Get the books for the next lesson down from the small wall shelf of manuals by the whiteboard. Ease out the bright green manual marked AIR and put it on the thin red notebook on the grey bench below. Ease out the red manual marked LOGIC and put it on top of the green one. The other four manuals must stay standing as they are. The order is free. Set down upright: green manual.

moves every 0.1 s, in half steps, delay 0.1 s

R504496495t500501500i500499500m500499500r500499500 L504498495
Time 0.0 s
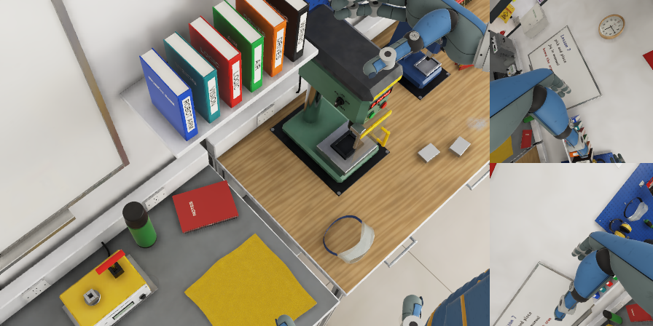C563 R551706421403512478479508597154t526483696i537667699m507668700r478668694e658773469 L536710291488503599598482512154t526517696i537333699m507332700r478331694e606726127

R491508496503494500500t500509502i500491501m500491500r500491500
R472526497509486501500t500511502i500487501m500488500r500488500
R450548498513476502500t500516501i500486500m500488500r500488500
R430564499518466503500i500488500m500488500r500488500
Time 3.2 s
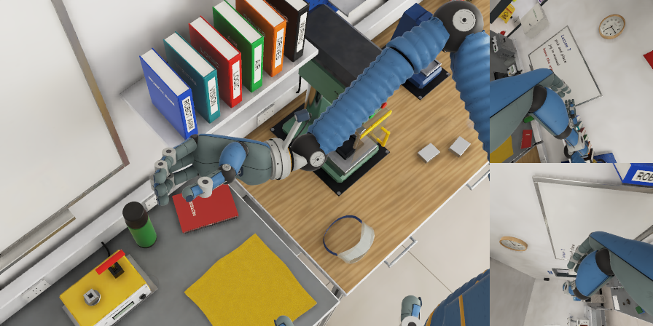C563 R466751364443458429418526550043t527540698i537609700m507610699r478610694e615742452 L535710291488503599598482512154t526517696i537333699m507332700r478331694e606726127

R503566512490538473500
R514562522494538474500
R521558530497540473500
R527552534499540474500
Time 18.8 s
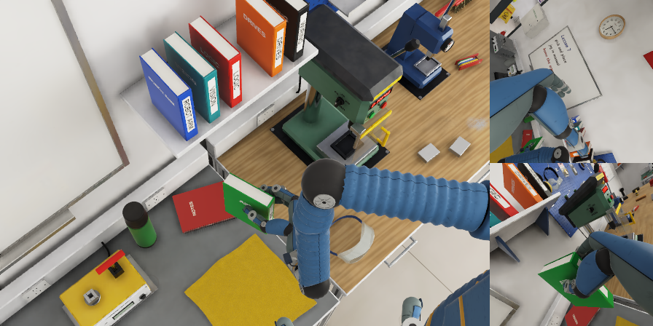C563 R505900417420533550552496585034t527544698i537605700m507603699r478602693e545782379 L535710291488503599598482512154t526517696i537333699m507332700r478331694e606725127

R439588537498492499500
R436578545498492499500
R434570551
R432562560498494499500
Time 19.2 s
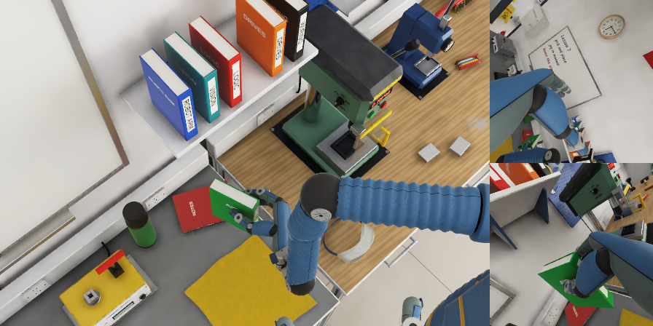C563 R494917423418532547548496588034t527544698i537605700m507603699r478602693e546798378 L536710291488503599598482512154t526517696i537333699m507332700r478331694e606725127

R431554566500494500500
R430550570
R430546573500494500500
R430544573
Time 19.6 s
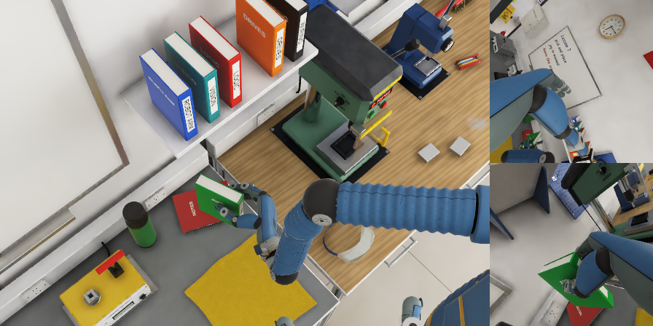C563 R482928433416531545546495589034t527544698i537605700m507603699r478602693e548811380 L536710291488503599598482512154t526517696i537333699m507332700r478331694e606725127

R431540571498494499500
R443532562
R458520548
R476506530
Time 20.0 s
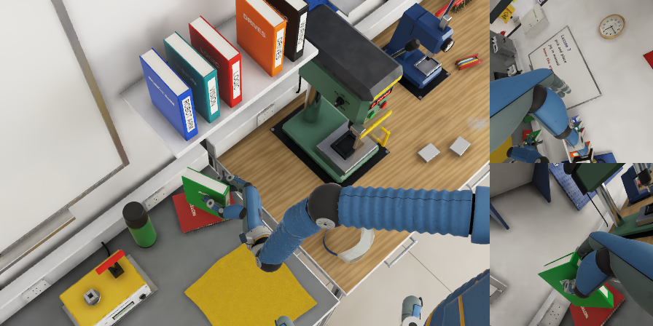C563 R470938445415532543544496590034t527544698i537605700m507603699r478602693e553825383 L535710291488503599598482512154t526517696i537333699m507332700r478331694e606725127

R489496515501498498500
hold
hold
hold
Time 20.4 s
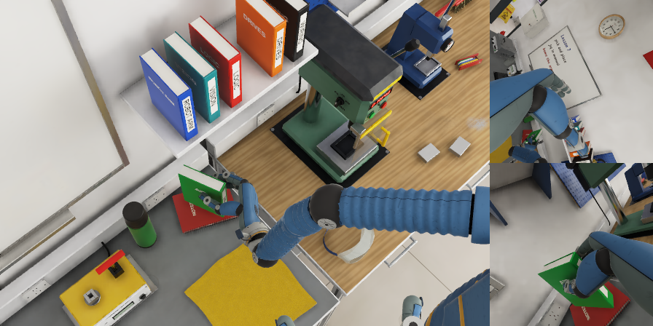C563 R469938446415532542543495590034t527544698i537605700m507603699r478602693e554827384 L536710291488503599598482512154t526517696i537333699m507332700r478331694e606725127

R500490500
hold
Rt504528492i500483495m501491497r501500501
hold
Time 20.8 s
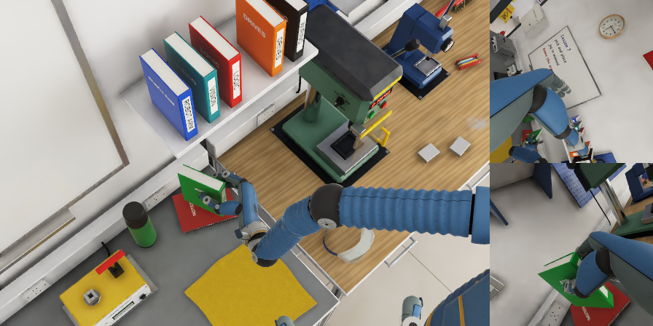C563 R468938447415533542543495590034t527544698i537604700m507603699r478602693e554826384 L536710291488503599598482512154t526517696i537333699m507332700r478331694e606725127

hold
Rt504528492r500497499
hold
R502492501
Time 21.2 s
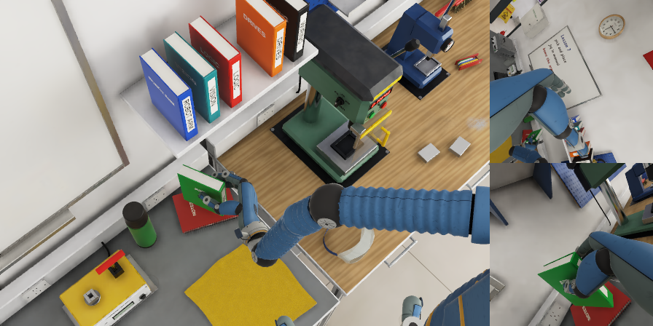C563 R468938447415533542543495590034t527544698i537604700m507603699r478602694e554826384 L536710291488503599598482512154t526517696i537333699m507332700r478331694e606725127

hold
R502492501500500503500
hold
R504492498
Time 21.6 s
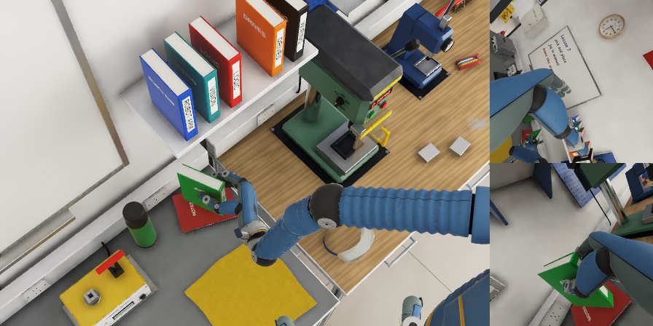C563 R468938447415532542543495590034t527544698i537604700m507603699r478602694e554826384 L536710291488503599598482512154t526517696i537333699m507332700r478331694e606725127

hold
hold
R504502498
R504514498
R504524498502500501500
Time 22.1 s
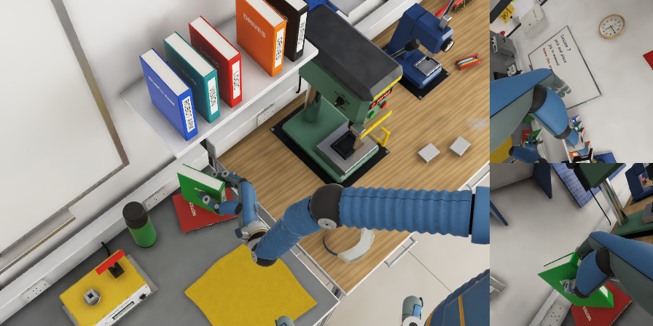C563 R468939447415532542543495590034t527544698i537604700m507603699r478602694e555828384 L536710291488503599598482512154t526517696i537333699m507332700r478331694e606725127

R504528498
R504524498503498500500
R504524498t503521494i499487496m500493497r500499500
R506514499t501507499i500496499m500498499
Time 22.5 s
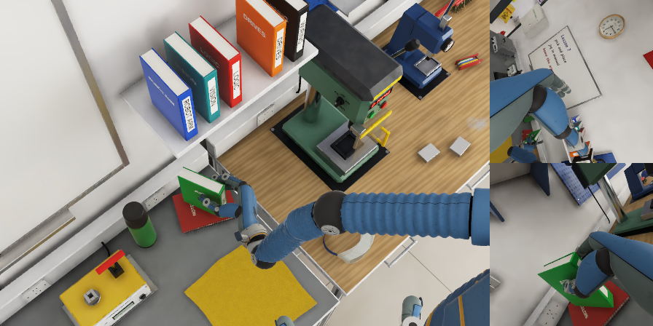C563 R468945447415532542543494590034t527544698i537604700m507603699r478602694e558835382 L536710291488503599598482512154t526517696i537333699m507332700r478331694e606725127

Rt500499500i500501500m500501500r500501500
Rt500498500i500502500m500502500r500503500
Rt500497500i500503500m500503500r500504500
Rt500497500i500504500m500504500r500505500
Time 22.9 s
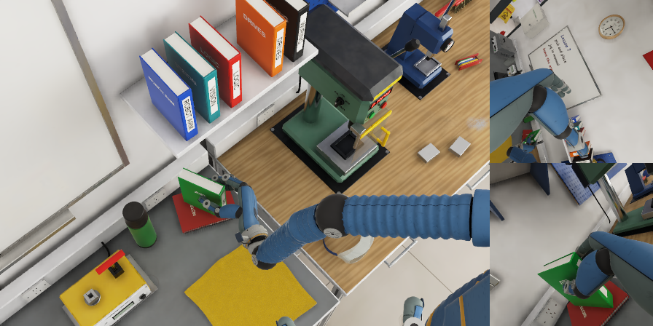C563 R468945447415532542542494590039t527541698i537607700m507605699r478604694e558837382 L536710291488503599598482512154t526517696i537333699m507332700r478331694e606725127

Rt500490500i500511500m500512500r500514500
Rt500490500i500511500m500512500r500514500
hold
hold
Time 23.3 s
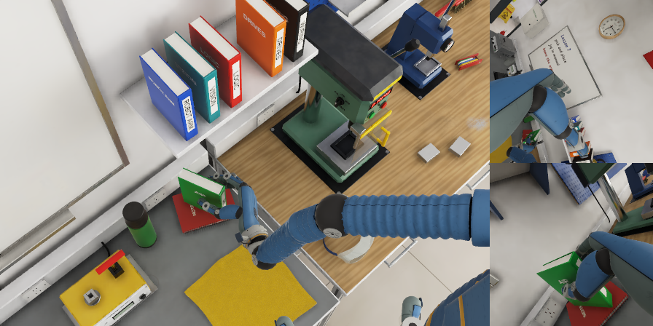C563 R468946447415532542543494590061t527531698i537619700m507618699r478620694e558837382 L536710291488503599598482512154t526517696i537333699m507332700r478331694e606725127

hold
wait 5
R503498500
hold
hold
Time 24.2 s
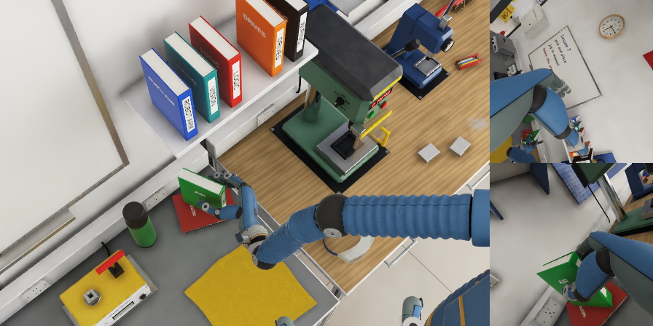C563 R468946447415532542543494590063t527530698i537619700m507619699r478620694e559837382 L536710291488503599598482512154t526517696i537333699m507332700r478331694e606725127

hold
hold
R527482490
R551468477
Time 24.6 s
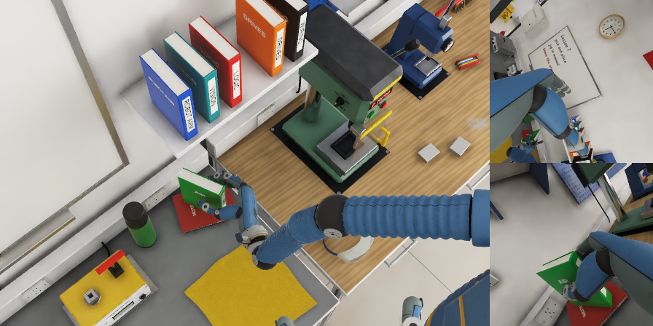C563 R468946447415532542543494590063t527530698i537619700m507619699r478620694e559837382 L536710291488503599598482512154t526517696i537333699m507332700r478331694e606725127

R575454465
R586446459
R593442456
R594440454
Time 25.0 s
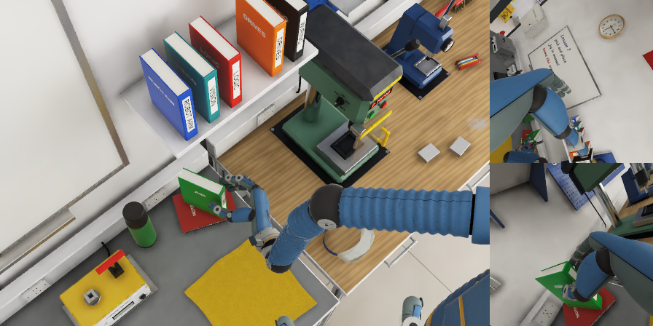C563 R482938440415533541542494591063t527530698i537619700m507619699r478620694e552822384 L536710291488502599598482512154t526517696i537333699m507332700r478331694e606725127

R592436455
R588430460t500506500i500495500m500496500r500495500e480438490
R576414466502506501500t500507500r500494500
R562396476502510501500i500495500m500496501r500494500
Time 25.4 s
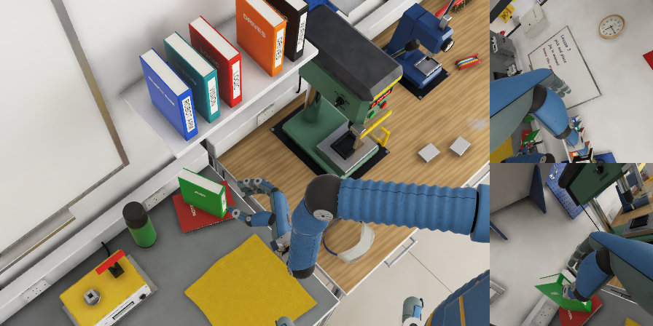C563 R495929434415533541542494591057t527533698i537617700m507617699r478618694e550812384 L536710291488502599598482512154t526517696i537333699m507332700r478331694e606726127

R544374487500512503500t500505500i500495500m500496501r500494500
R530362497499514502500t500504500i500495500m500495500
R519356501499514502500t500503499i500498499m500499499
R515354503499516502500t500510498i500494499m500497499
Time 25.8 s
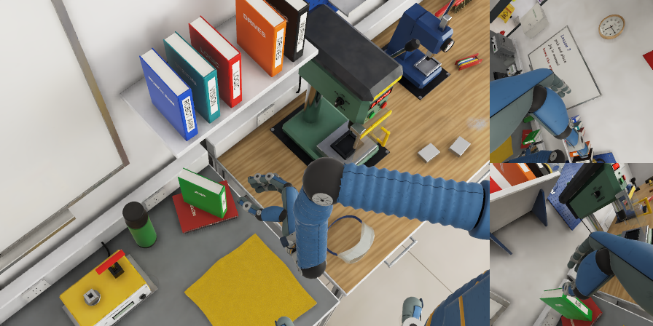C563 R503909432418534546547495588045t527539698i537610700m507611700r478611694e547794386 L536710291488502599598482512154t526517696i537333699m507332700r478331694e606726127

R514354505499516502500t500503499i500498500m500499500
R514352505499516502500t500506499i500496500m500497500
R515352506500514500500t499495501i500502500m500499500
R514352505500514500500i500502500
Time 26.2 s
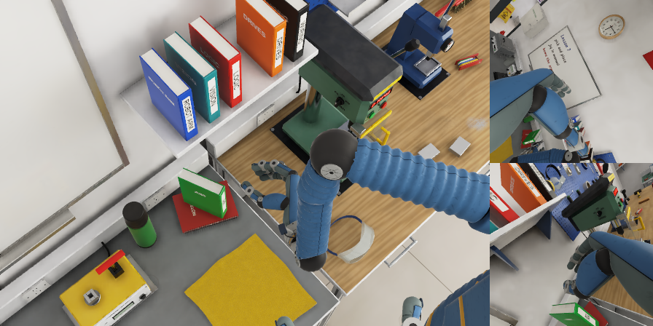C563 R505886433422536552554497584036t527546697i537606699m507609699r478610694e549770391 L536710291488502599598482512154t526517696i537333699m507332700r478331694e606726127

R515352503500514500500
R514352505499514502500
R515352506499514502500t500499500
R515352506499516502500
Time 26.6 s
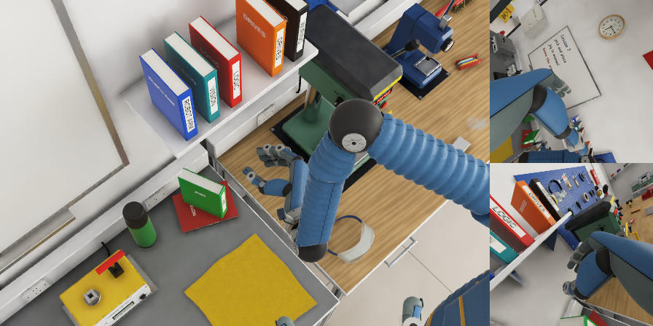C563 R508862433427538557560498580042t526541698i537609699m507609699r478610694e557747395 L536710291488502599598482512154t526517696i537333699m507332700r478331694e606726127

R515352506500516500500
R514352505500516500500
R514352505500514500500
R514352505499514502500
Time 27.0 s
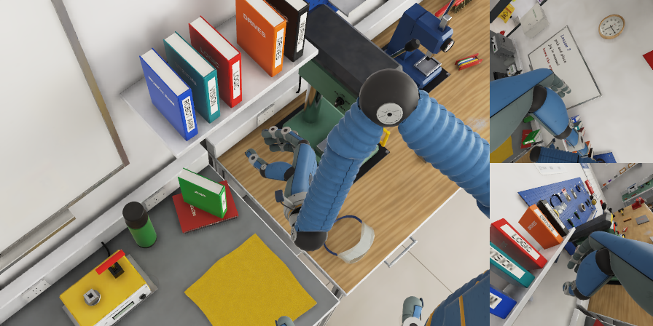C563 R510838435432540562567498574043t526540698i537609699m507609699r478610694e569727398 L536710291488502599598482512154t526517696i537333699m507332700r478331694e606726127

R516352504499514502500
R516352504499514502500
R515356503500514500500
R514364505500514500500
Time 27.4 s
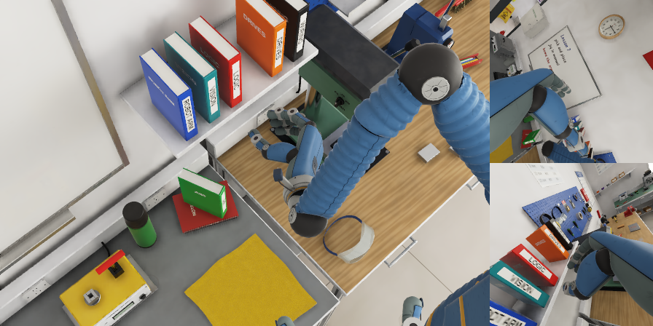C563 R513812436438542566573500569043t526540698i537609699m507609699r478610694e588707399 L536710291488502599598482512154t526517696i537333699m507332700r478331694e606726127

R512388504500512500500
R509414504
R506448502
R504474501502502501500
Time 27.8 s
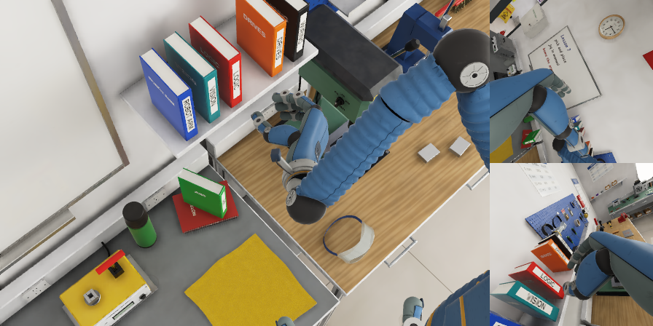C563 R515796436441543569576500565043t526540698i537609699m507609699r478610694e598700399 L536710291488503599598482512154t526517696i537333699m507332700r478331694e606726127

R503490500
hold
R503496500
hold
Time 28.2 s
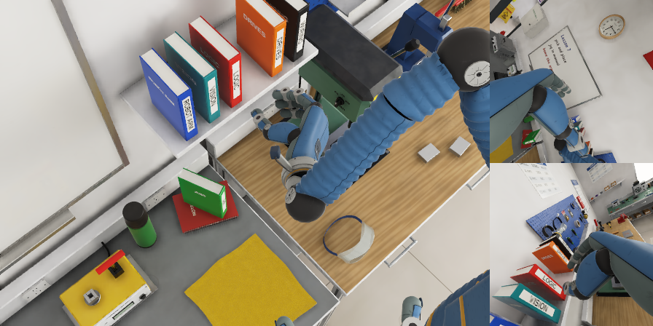C563 R515796436442543569576500564043t526540698i537609699m507609699r478610694e598700399 L535710291488503599598482512154t526517696i537333699m507332700r478331694e606726127

hold
hold
R486496519
R467496543
R445498566
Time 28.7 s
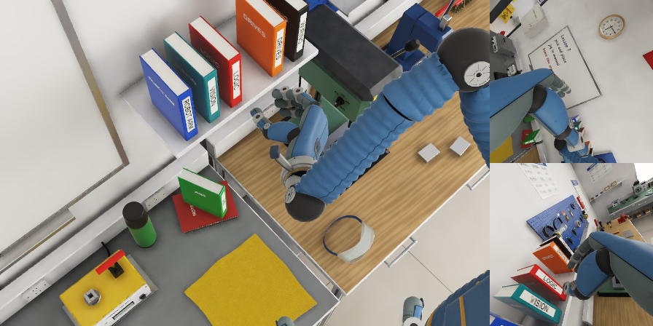C563 R514795438442542569576500564043t526540698i537609699m507609699r478610694e598700399 L536710291488503599598482512154t526517696i537333699m507332700r478331694e606726127

R436498579
R436498579
R444496571
R456494557500498503500
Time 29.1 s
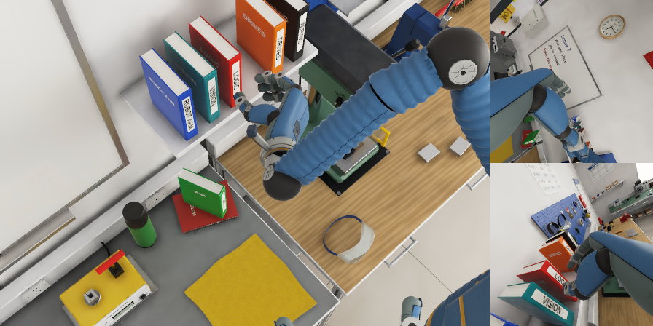C563 R501796452443543570577500564043t526540698i537609699m507609699r478610694e594705404 L535710291488503599598482512154t526517696i537333699m507332700r478331694e606726127

R467494543
R474494533
R479494526
R487494518
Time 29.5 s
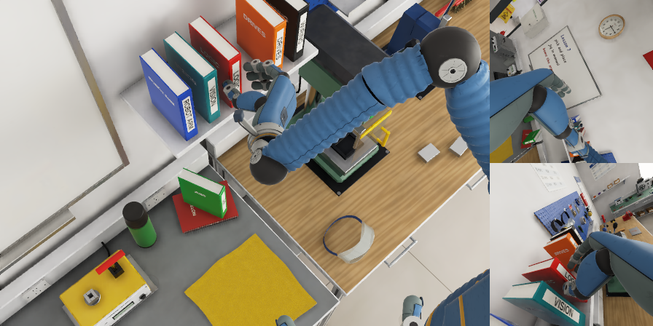C563 R496796459442543569577500564043t526540698i537609699m507609699r478610694e592707406 L536710291488503599598482512154t526517696i537333699m507332700r478331694e606726127

R494496508
hold
Rt500504500i500497500m500496500r500495500
Rt500511500i500490500m500490500r500494500
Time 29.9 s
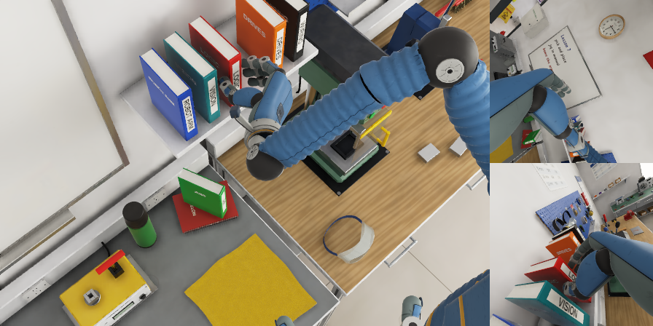C563 R495796460442542569576500564043t526540698i537609699m507609699r478610694e592708406 L536710291488503599598482512154t526517696i537333699m507332700r478331694e606726127

Rt501506499i500498500m500499500r500496500
Rt502514496i500496498m500500498
Rt503524492i500491496m500497497
Rt503524493i500488496m501494497
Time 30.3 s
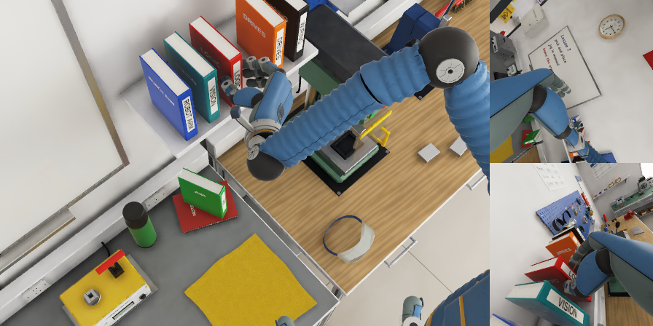C563 R495796460441542569576500565035t526546697i537607699m507607699r478605694e592708406 L536710291488503599598482512154t526517696i537333699m507332700r478331694e606726127

R506494495i499485497m501491498r500498500
R518494481
R534494463
R547494445
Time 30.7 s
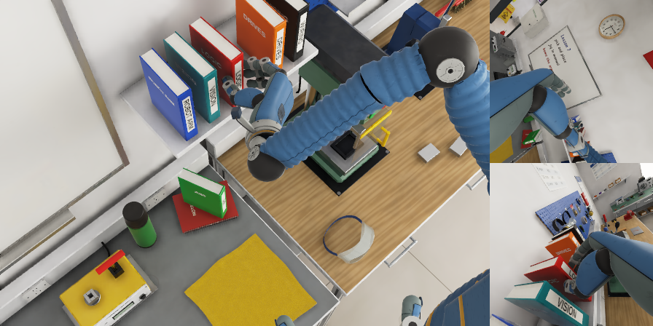C563 R496796459441542569576500565034t526547697i537606700m507607699r478603694e592708406 L535710291488503599598482512154t526517696i537333699m507332700r478331694e606726127

R554494438
R549496442
R541496453t502517496i500489497m500493498e495494489
R527496470t501506499i500496499m500498499e492500494
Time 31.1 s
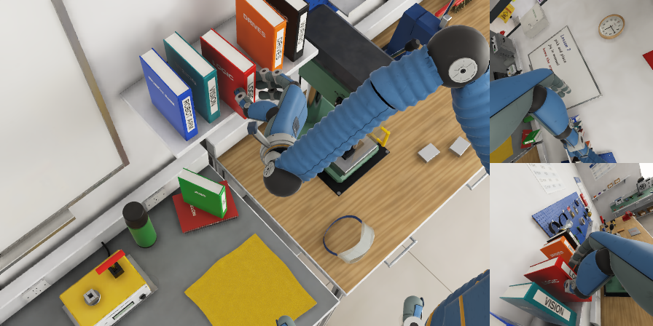C563 R504796449441542569576500565034t526547697i537606700m507607699r478603694e595704403 L536710291488503599598482512154t526517696i537333699m507332700r478331694e606726127

R513496485t500499500i500501500m500501500r500501500
Rt500498500i500502500m500502500r500503500
Rt500497500i500503500m500503500r500504500
Rt500496500i500504500m500504500r500505500
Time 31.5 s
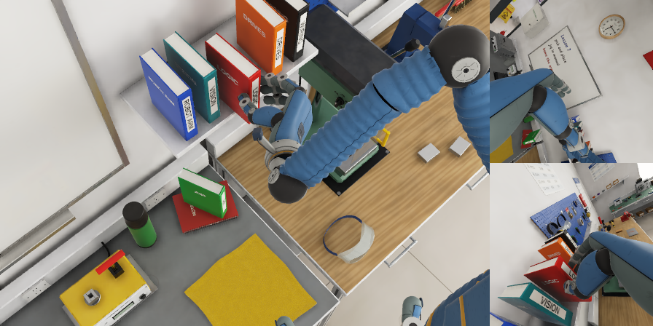C563 R506796447441542569576500565039t525544697i537608700m507609700r478605694e595703403 L536710291488503599598482512154t526517696i537333699m507332700r478331694e606726127

Rt501494500i500505500m500505500r500509500
Ri500503500m500503500
Rt501496501
hold
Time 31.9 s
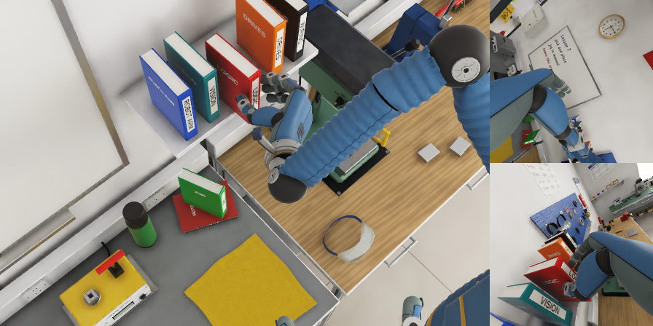C563 R506796447441542569576500565050t526537698i537613700m507614700r478615694e595703403 L536710291488503599598482512154t526517696i537333699m507332700r478331694e606726127

R502496501
R491496513
R477496528
R466496544
R459496550
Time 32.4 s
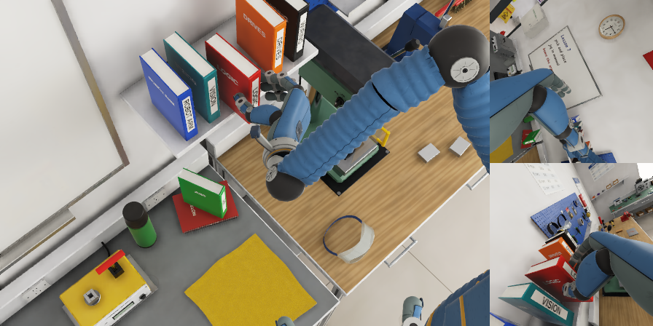C563 R503795450442542569576500564051t526536698i537613700m507614700r478615694e594705404 L536710291488503599598482512154t526517696i537333699m507332700r478331694e606725127

R463498548
R472498536
R485496521
hold
